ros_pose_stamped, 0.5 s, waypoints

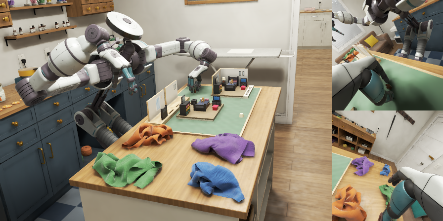R 523 -605 299, 1 1 -100, 93 -36 1, 119, tips 21 -14 152, 30 130 154, 6 130 155. L 505 260 34, -2 -2 -100, 43 90 -3, 16, tips 21 -33 153, 23 -84 155, 8 -54 92. Base. Camera 1311 -1730 670, -44 83 -34, 90 44 -7
right_pose: {position: {x: 0.5233, y: -0.6050, z: 0.2995}, orientation: {x: 0.824, y: 0.566, z: 0.005, w: 0.000}}
right_gripper: {position: 0.1190}
right_thumb: {thumb_x: 0.0213, thumb_y: -0.0136, thumb_z: 0.1519}
right_index: {index_x: 0.0299, index_y: 0.1296, index_z: 0.1536}
right_middle: {middle_x: 0.0058, middle_y: 0.1303, middle_z: 0.1545}
left_pose: {position: {x: 0.5051, y: 0.2604, z: 0.0345}, orientation: {x: -0.219, y: -0.976, z: 0.014, w: 0.008}}
left_gripper: {position: 0.0157}
left_thumb: {thumb_x: 0.0214, thumb_y: -0.0328, thumb_z: 0.1531}
left_index: {index_x: 0.0232, index_y: -0.0837, index_z: 0.1546}
left_middle: {middle_x: 0.0084, middle_y: -0.0541, middle_z: 0.0925}
base: {forward: 0.0000, left: 0.0000, turn_left: 0.000}

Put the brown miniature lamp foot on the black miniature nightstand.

right_pose: {position: {x: 0.5233, y: -0.6049, z: 0.2999}, orientation: {x: 0.824, y: 0.566, z: 0.006, w: 0.000}}
right_thumb: {thumb_x: 0.0212, thumb_y: -0.0135, thumb_z: 0.1519}
right_middle: {middle_x: 0.0057, middle_y: 0.1302, middle_z: 0.1545}
left_pose: {position: {x: 0.5058, y: 0.2604, z: 0.0360}, orientation: {x: -0.219, y: -0.976, z: 0.018, w: 0.008}}
left_gripper: {position: 0.0096}
left_thumb: {thumb_x: 0.0217, thumb_y: -0.0365, thumb_z: 0.1531}
left_index: {index_x: 0.0232, index_y: -0.0802, index_z: 0.1546}
left_middle: {middle_x: 0.0084, middle_y: -0.0542, middle_z: 0.0927}
base: {forward: 0.0000, left: -0.0002, turn_left: 0.000}
